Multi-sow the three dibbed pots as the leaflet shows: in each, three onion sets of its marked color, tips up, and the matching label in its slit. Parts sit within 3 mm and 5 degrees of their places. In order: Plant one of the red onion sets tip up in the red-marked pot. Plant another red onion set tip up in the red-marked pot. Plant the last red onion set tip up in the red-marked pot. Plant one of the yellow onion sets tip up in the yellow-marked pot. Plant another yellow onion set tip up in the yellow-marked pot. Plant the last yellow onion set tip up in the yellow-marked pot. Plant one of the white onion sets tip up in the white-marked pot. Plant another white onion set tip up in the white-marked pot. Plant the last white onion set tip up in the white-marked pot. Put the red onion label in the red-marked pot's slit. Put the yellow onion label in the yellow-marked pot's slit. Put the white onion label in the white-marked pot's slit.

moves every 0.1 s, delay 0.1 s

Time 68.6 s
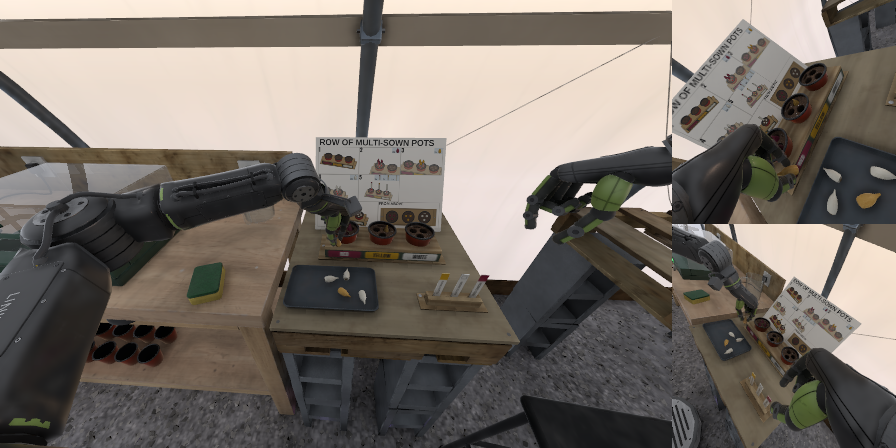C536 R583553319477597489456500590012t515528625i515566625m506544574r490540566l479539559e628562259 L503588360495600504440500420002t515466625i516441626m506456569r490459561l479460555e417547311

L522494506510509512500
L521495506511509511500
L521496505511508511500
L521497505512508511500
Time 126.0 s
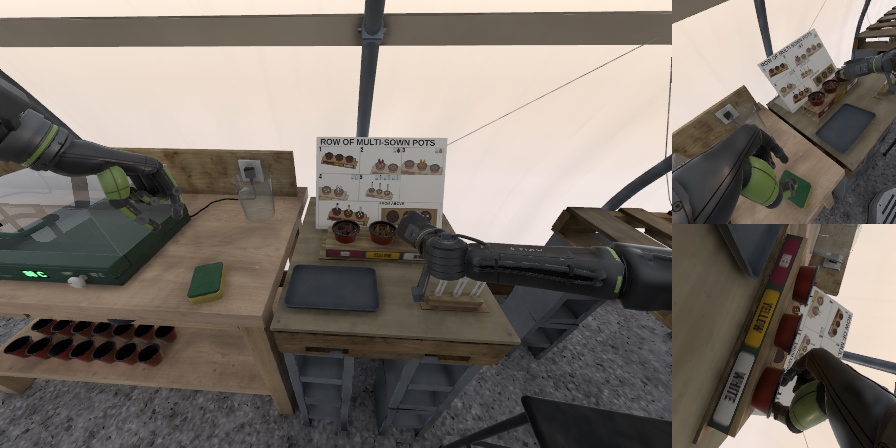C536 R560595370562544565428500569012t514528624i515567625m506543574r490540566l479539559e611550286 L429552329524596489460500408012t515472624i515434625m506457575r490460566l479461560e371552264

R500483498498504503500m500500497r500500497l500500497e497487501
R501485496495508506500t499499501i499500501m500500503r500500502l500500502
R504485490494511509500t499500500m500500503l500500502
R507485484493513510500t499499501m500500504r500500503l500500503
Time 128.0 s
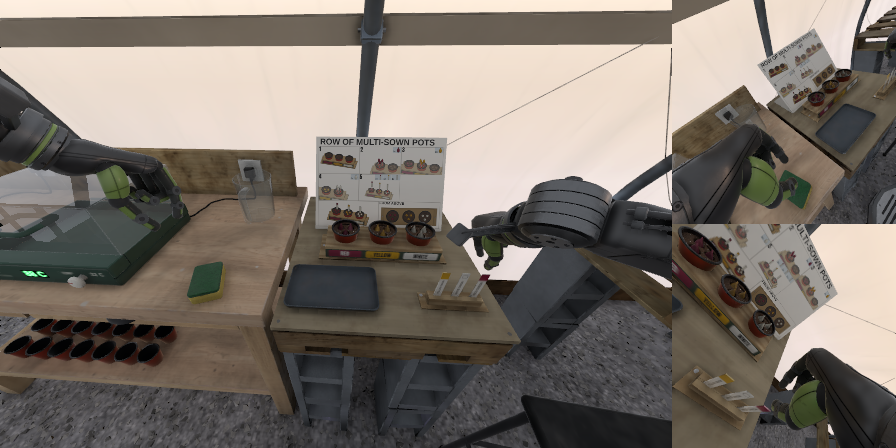C536 R578582332526596504508494599008t515530624i515564626m506543574r490540566l479539559e626545262 L429552329524596489460500408012t515472624i515434625m506457575r490460566l479461560e371552265

R502502494501505505500
R500501497500502502500
hold
R499499499
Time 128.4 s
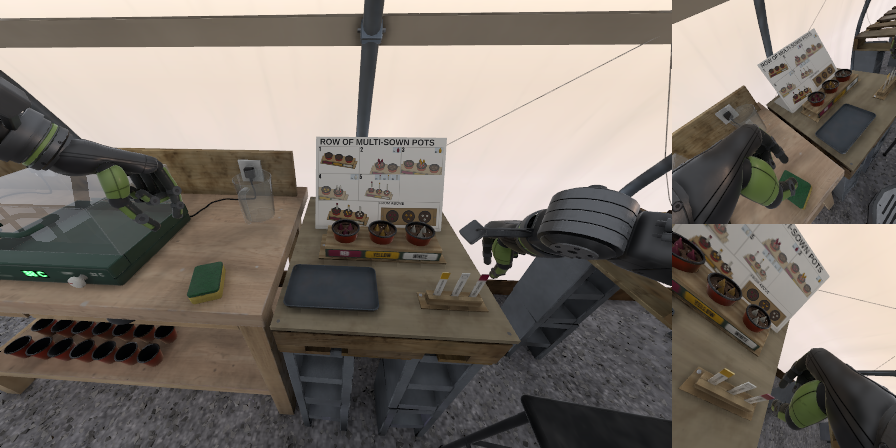C536 R579584329518598503518494598008t515530624i515564626m506543574r490540566l479539559e628547258 L429552329524596489460500408012t515472624i515434625m506457575r490460566l479461560e371552265

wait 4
R498499499
hold
hold
hold
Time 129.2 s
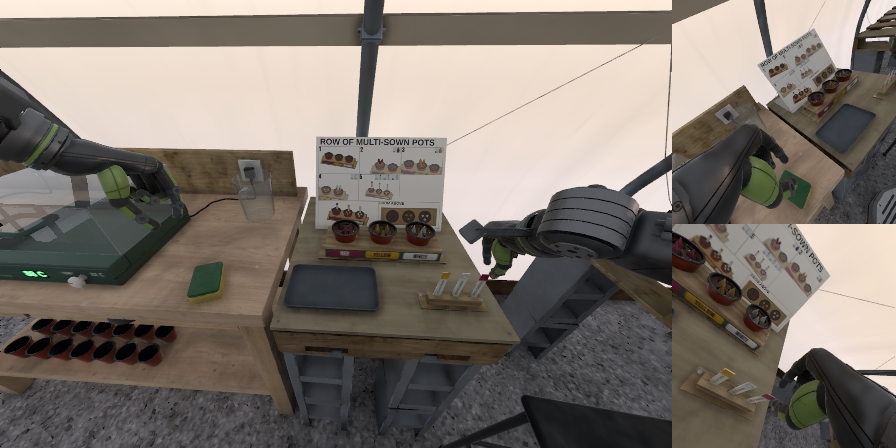C536 R579584329518598503518494598008t515530624i515564626m506543574r490540566l479539559e628547259 L429552329524596489460500408012t515472624i515434625m506457575r490460566l479461560e371552265

R498505500
R497511502
R498514501
R499512500
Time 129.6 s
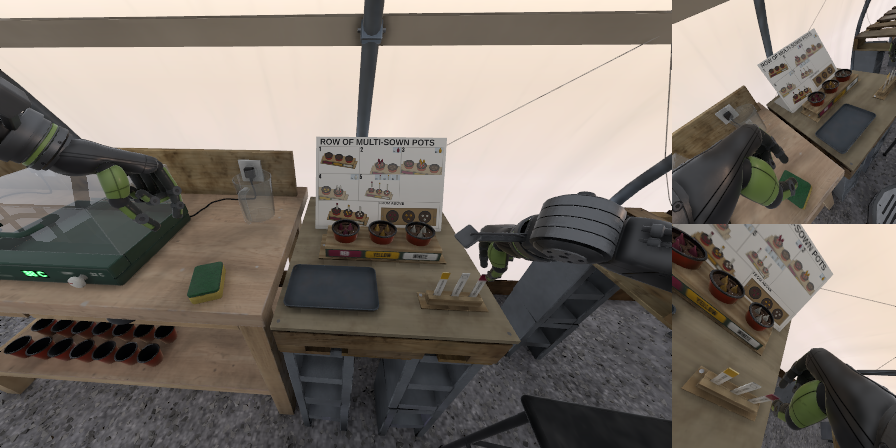C536 R579587329518598503518494598008t515530624i515564626m506543574r490540566l479539559e628548259 L429552329524596489460500408012t515472624i515434625m506457575r490460566l479461560e371552265

R499509499
R499505499
hold
hold
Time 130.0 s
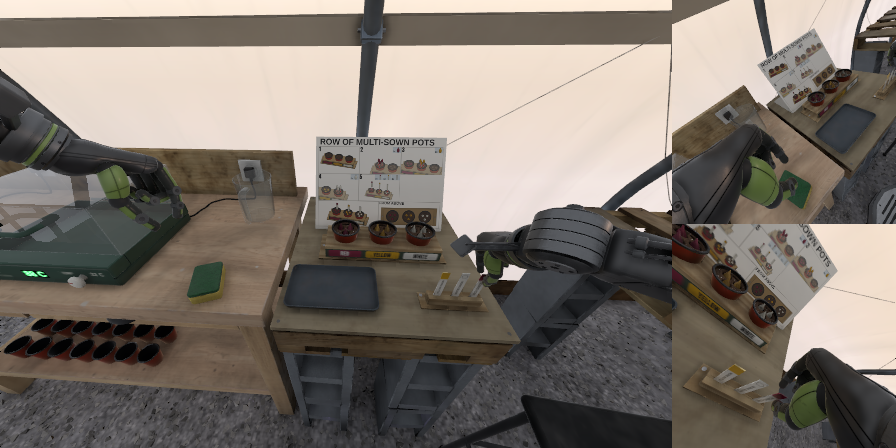C536 R579591329518598503518494598008t515530624i515564626m506543574r490540566l479539559e628549259 L429552329524596489460500408012t515472624i515434625m506457575r490460566l479461560e371552265

Rt500505500i500494500
hold
Ri500494500
Rt500504500i501493500
Rt500504500i501494500
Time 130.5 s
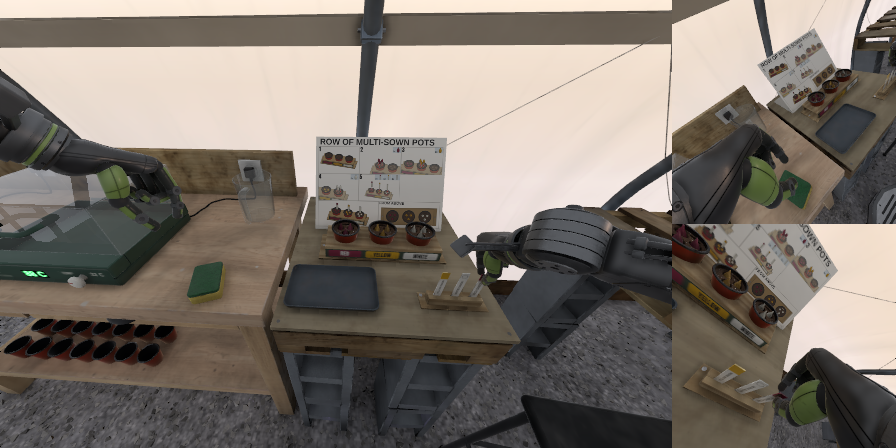C536 R579591329518598503518494598001t515535624i516558626m506543574r490540566l479539559e628550259 L429552329524596489460500408012t515472624i515434625m506457575r490460566l479461560e371552265

Ri501493499
Rt500504500
Rt500504500
Rt501503499i501496499
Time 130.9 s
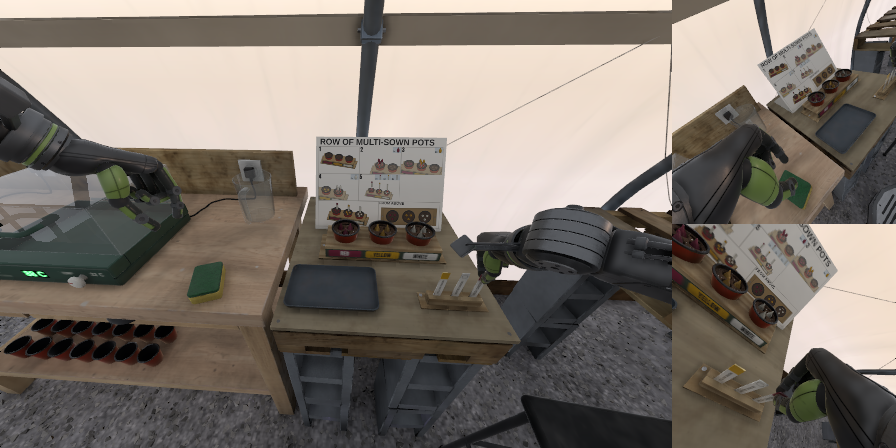C536 R579591329518598503518494598000t515538624i517552626m506543574r490540566l479539559e628550259 L429552329524596489460500408012t515472624i515434625m506457575r490460566l479461560e371552265

Rt501506497i502491497m500500498r500500498l500500498
Rt501507497i502490496m500500497r500500497l501500497
R499498499t500509497i501490496m500500497
R499493499t501509497i501492497m500500497r500500497l501501497
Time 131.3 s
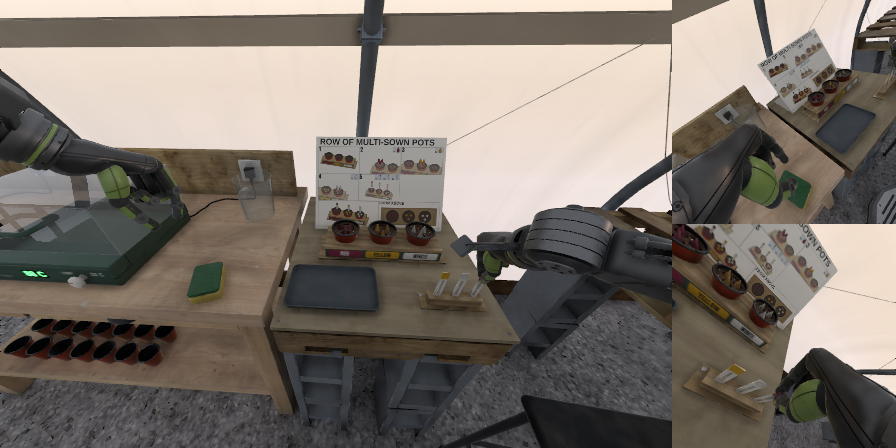C536 R579591329518598503518494598000t515539624i517551625m506543573r490540565l479539558e628550259 L429552329524596489460500408012t515472624i515434625m506457575r490460566l479461560e371552265

R499487499m500500497r500500497e498491501
R499481499m500500497l500500498e498489501
R499476499m500500497r500500497l500500498e498491502
R498473499
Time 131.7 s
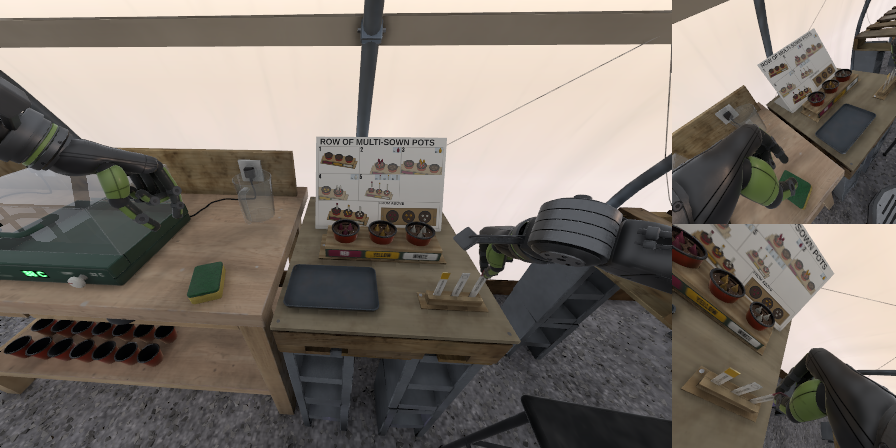C536 R579586329518598503518494598000t515539624i517551625m506543569r490540561l479540555e628547259 L429552329524596489460500408012t515472624i515434625m506457575r490460566l479461560e371552265

R497470500t501508498i501491497m500500497r500501497l500501498
R492463504
R485457510
R474463519m500501498r499501499l500501498
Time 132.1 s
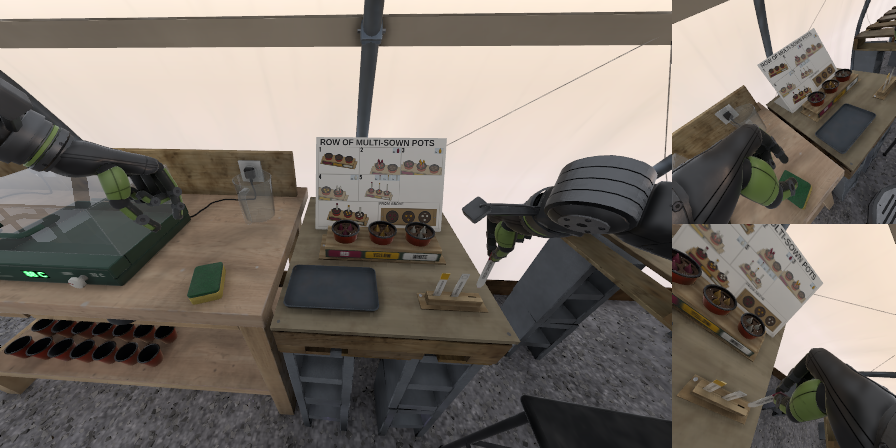C536 R577573330518598503518494598000t515539624i517550625m506543565r491541558l479541553e626543262 L429552329524596489460500408012t515472624i515434625m506457575r490460566l479461560e371552265

R465473526e470476537
R459482530
R458488531m500501499r500501499
R458493532
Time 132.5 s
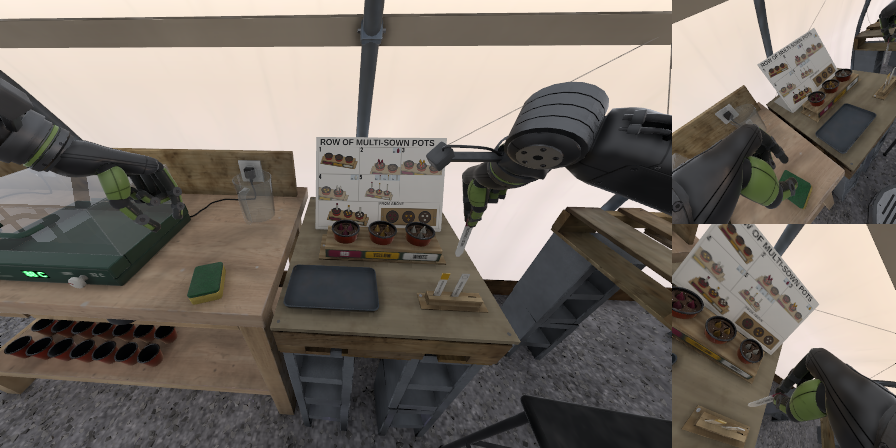C536 R564561341518598502518494598000t515539624i517550625m506544563r490542557l478542551e614533276 L429552329524596489460500408012t515472624i515434625m506457575r490460566l479461560e371552264

R458495532
R458497531
R459498531e457493525
R461499530
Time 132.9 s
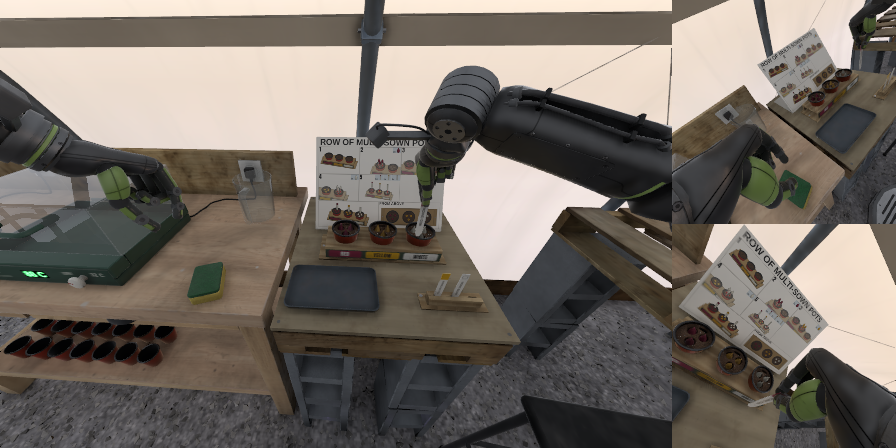C536 R546559356518598502518495598000t515539624i517550625m506545563r490542556l478542551e597529291 L429552329524596489460500408012t515472624i515434625m506457575r490460566l479461560e371552264

R462499529
R465501527
R468501525
R470502523t502509497i501493498r500501499
